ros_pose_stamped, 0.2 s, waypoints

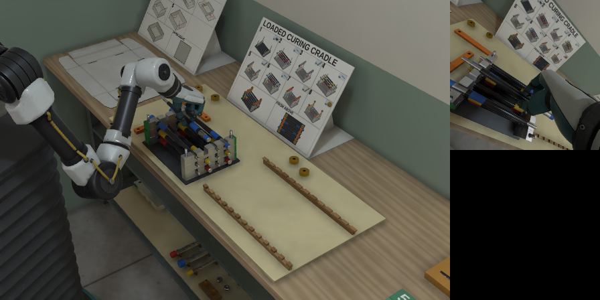R 451 -347 145, 0 0 -100, 91 -42 0, 2, tips 16 34 124, 16 58 126, 7 45 63, -11 43 56, -22 42 51. Base. Camera -793 -1185 1138, 70 40 -59, 50 -87 0
pose: {position: {x: 0.4512, y: -0.3473, z: 0.1454}, orientation: {x: -0.844, y: -0.536, z: 0.000, w: 0.001}}
gripper: {position: 0.0021}
thumb: {thumb_x: 0.0158, thumb_y: 0.0344, thumb_z: 0.1245}
index: {index_x: 0.0158, index_y: 0.0582, index_z: 0.1256}
middle: {middle_x: 0.0069, middle_y: 0.0449, middle_z: 0.0628}
ring: {ring_x: -0.0105, ring_y: 0.0427, ring_z: 0.0557}
little: {little_x: -0.0218, little_y: 0.0417, little_z: 0.0508}
base: {forward: 0.0000, left: 0.0000, turn_left: 0.000}

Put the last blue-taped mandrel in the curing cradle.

pose: {position: {x: 0.4509, y: -0.3469, z: 0.1377}, orientation: {x: -0.839, y: -0.544, z: 0.000, w: -0.003}}
gripper: {position: 0.0000}
thumb: {thumb_x: 0.0176, thumb_y: 0.0480, thumb_z: 0.1203}
index: {index_x: 0.0177, index_y: 0.0452, index_z: 0.1207}
middle: {middle_x: 0.0068, middle_y: 0.0443, middle_z: 0.0633}
ring: {ring_x: -0.0107, ring_y: 0.0430, ring_z: 0.0553}
little: {little_x: -0.0210, little_y: 0.0409, little_z: 0.0517}
base: {forward: 0.0000, left: 0.0001, turn_left: 0.000}
